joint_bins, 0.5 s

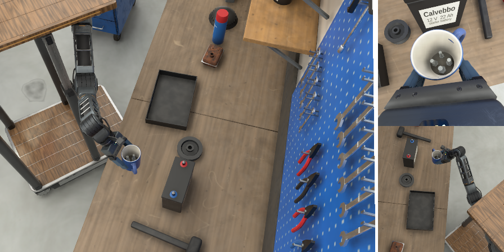R joints 115 63 -12 63 -140 95 -43, 152 -767 138, 35 -52 -78, -78 -62 6, 76. Torso joints 331. Camera -25 -1381 1564, 29 38 -88, 85 -52 6

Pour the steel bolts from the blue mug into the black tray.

134 111 75 206 129 155 169 180 128
